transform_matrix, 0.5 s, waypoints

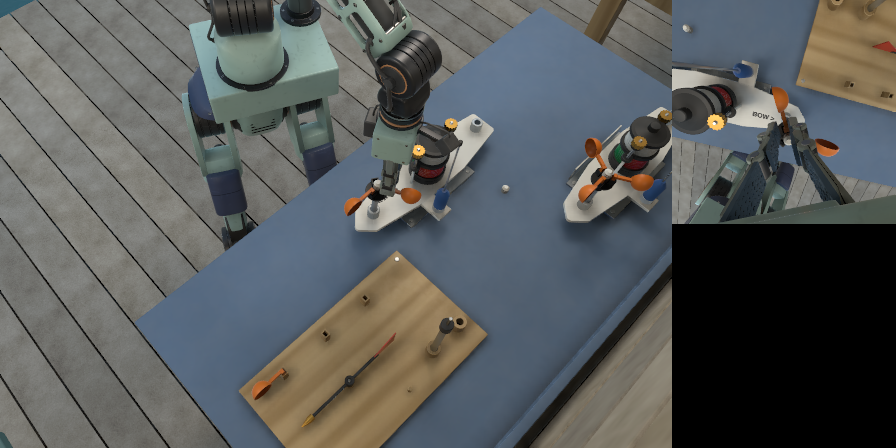R 401 159 185, 0 0 -100, 82 -57 0, 16. Base. Camera 867 -96 1004, -45 15 -88, 31 95 0
matrix: 0.573 0.820 0.003 0.401 0.820 -0.573 0.004 0.159 0.005 0.000 -1.000 0.185; gripper: 0.016
base: 0.000 0.000 0.000

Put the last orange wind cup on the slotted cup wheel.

matrix: 0.736 0.677 -0.002 0.422 0.677 -0.736 0.003 0.134 0.000 -0.003 -1.000 0.229; gripper: 0.015
